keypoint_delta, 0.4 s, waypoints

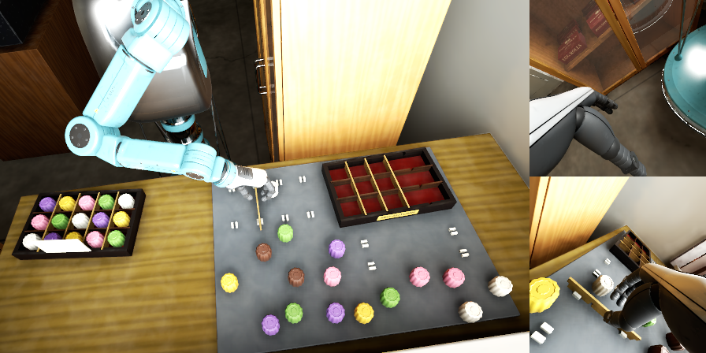R -71 768 492, 5 100 0, 99 -5 12, 21, tips 15 29 125, 22 65 125, 4 65 126. L -454 1149 1262, -33 94 -11, -89 -34 -30, 96, tips 15 12 123, 21 -106 124, 4 -106 125. Base. Camera 1642, -5 81 58, 100 6 0

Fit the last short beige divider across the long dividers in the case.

R500523500518498502482500498t500511500i500492500m500489499 L500500500 B500500500
